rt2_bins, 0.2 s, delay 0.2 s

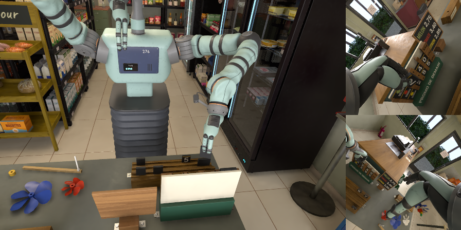R 404 -40 540, 0 0 -100, 100 0 0, 81, tips 13 -10 103, 18 89 104, 3 90 105. L 573 212 251, 2 -1 -100, -93 37 -2, 5, tips 13 -30 104, 18 -47 105, 3 -48 105. Base. Camera 1074 8 701, -83 14 -53, 14 99 5

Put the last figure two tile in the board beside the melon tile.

0 128 128 128 128 128 128 0 128 128 128 128 128 128 128 128 128 142 129 124 129 128 147 255 128 128 128 128 128 128 128 128 128 128 128 128
